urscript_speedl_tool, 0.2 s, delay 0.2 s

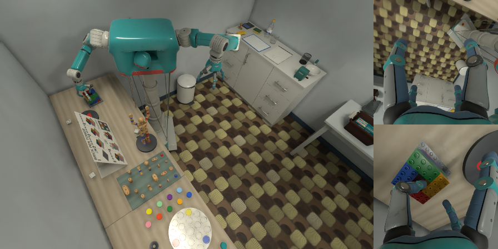R -757 1204 1037, 0 100 0, -75 0 -66, 49, tips 0 -32 123, 94 0 110, 0 30 123, -94 0 110. L 184 722 779, 0 100 0, -99 0 -16, 126, tips 0 73 123, 73 0 123, 0 -73 123, -73 0 123. Base. Camera 1321, 6 84 54, 100 -7 0

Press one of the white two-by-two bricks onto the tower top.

speedl(in_tool([0.067, 0.175, 0.004, 0.00, 0.00, 0.00]), a=5) # right
rq_move(146) # right
set_thumb([0.000, 0.000, 0.000]) # right
set_index([0.000, 0.000, 0.000]) # right
set_middle([0.000, 0.000, 0.000]) # right
set_ring([-0.007, 0.000, -0.009]) # right
speedl(in_tool([0.000, 0.000, 0.000, 0.00, 0.00, 0.00]), a=5) # left
rq_move(0) # left
set_thumb([0.000, 0.000, 0.000]) # left
set_index([0.000, 0.000, 0.000]) # left
set_middle([0.000, 0.000, 0.000]) # left
set_ring([0.000, 0.000, 0.000]) # left
set_base([0.000, 0.000, 0.00])
